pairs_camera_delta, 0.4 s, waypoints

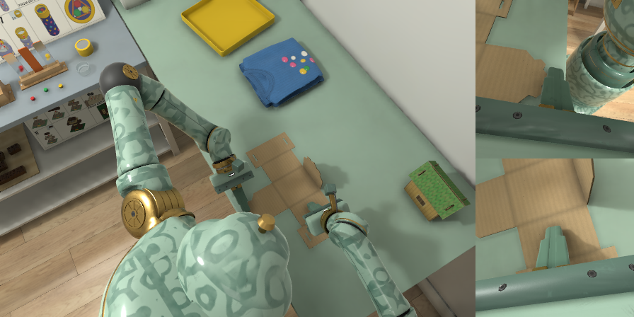R 209 135 1082, -22 -16 96, 91 -40 14, 0. L 21 138 1079, 40 90 16, -90 42 -14, 0. Base. Camera 1058, -5 -44 -90

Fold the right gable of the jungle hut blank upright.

R: position x=+1 y=+3 z=+6 rotation rx=-0.6 ry=+0.2 rz=+0.0 grip=+1 | L: position x=-1 y=+1 z=+8 rotation rx=+0.0 ry=+0.2 rz=+0.5 grip=+1
